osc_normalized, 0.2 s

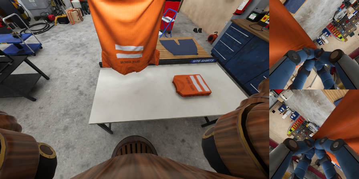R 799 -239 773, 90 0 -44, 0 100 0, 3, tips 0 -10 179, 11 3 179, 1 12 180, -11 2 180. L 800 190 772, 90 0 -44, 0 100 0, 2, tips 0 11 180, 9 1 180, -2 -11 178, -12 -4 181. Base. Head -5 55. Camera 109 -6 846, 57 -5 -82, -9 -100 0

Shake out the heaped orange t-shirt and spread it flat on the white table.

[0.003, -0.006, 0.021, -0.013, -0.011, 0.004, 1.00, 0.000, 0.000, 0.000, 0.000, 0.000, 0.000, 0.000, 0.000, 0.000, 0.000, 0.000, 0.000, 0.001, 0.000, 0.024, -0.004, -0.010, -0.002, 1.00, 0.000, 0.000, 0.000, 0.000, 0.000, 0.000, 0.000, 0.000, 0.000, 0.000, 0.000, 0.000, 0.000, 0.000, 0.000, 0.000, 0.000]
